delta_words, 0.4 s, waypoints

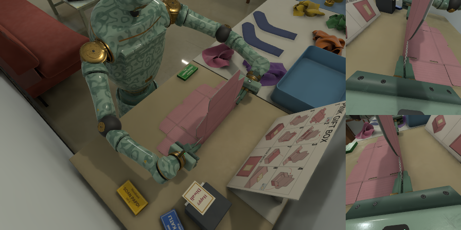R 76 758 365, 63 44 64, 73 -4 -69, 2. L 280 760 596, -58 43 -69, -75 4 66, 2. Base. Camera 1597, -3 82 57, 100 3 0

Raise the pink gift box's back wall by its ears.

R left 4 away 8 tipaway 9 cw 25 tipleft 13 close 2 L left 8 up 2 tipaway 12 ccw 25 tipleft 9 close 2 B500500500
